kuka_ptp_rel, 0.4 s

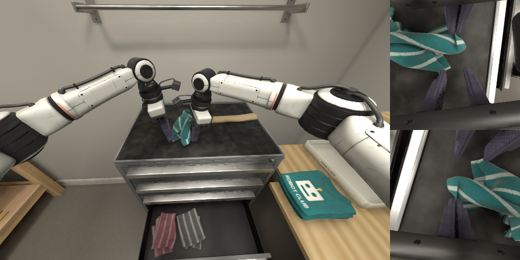R joints 93 12 -92 66 93 -82 -48, 572 -23 987, 9 12 -99, 97 21 11, 3. L joints 86 21 -75 72 87 -93 -27, 562 79 1021, 4 -18 -98, -98 -21 0, 36. Torso joints 402. Base. Head -3 40. Camera 155 -5 1381, 77 -4 -64, -5 -100 0

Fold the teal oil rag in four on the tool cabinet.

R: PTP_REL {A1 0.82, A2 9.41, A3 -0.11, A4 15.67, A5 -5.62, A6 5.53, A7 8.71}
R: GRIP(3.3)
L: PTP_REL {A1 0.24, A2 -2.40, A3 -1.07, A4 -2.01, A5 -0.93, A6 -0.69, A7 0.37}
